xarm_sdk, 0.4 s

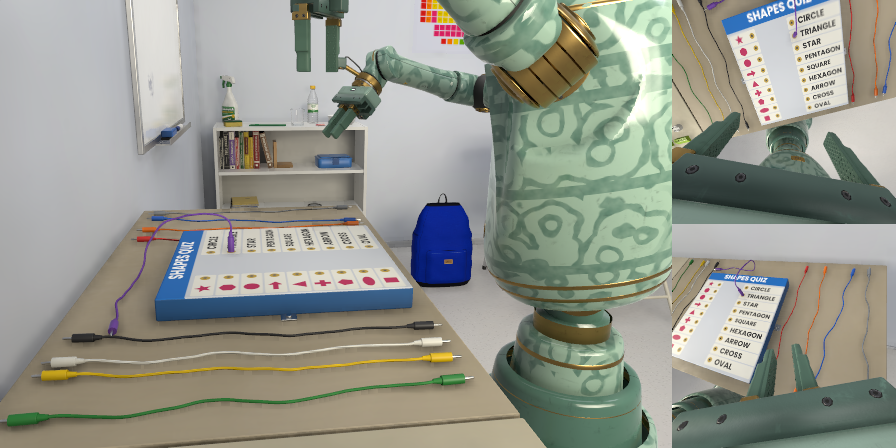R 530 -218 226, 40 58 -71, 82 -57 -1, 22. L 425 123 369, 0 0 -100, 0 -100 0, 110. Base. Camera 74 993 359, 33 -91 -26, -94 -35 1
right.set_servo_cartesian([530.1, -218.0, 225.8, -179.1, -44.8, 54.4])
right.set_gripper_position(166)
left.set_servo_cartesian([425.4, 122.8, 369.3, -179.9, 0.2, 0.0])
left.set_gripper_position(850)
base.move(0.0, 0.0, 0.0)

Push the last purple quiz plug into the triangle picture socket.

right.set_servo_cartesian([530.3, -218.0, 225.8, -179.1, -44.8, 54.4])
left.set_servo_cartesian([425.5, 122.7, 369.4, -179.9, 0.2, 0.0])
base.move(-1.2, 6.0, -1.6)
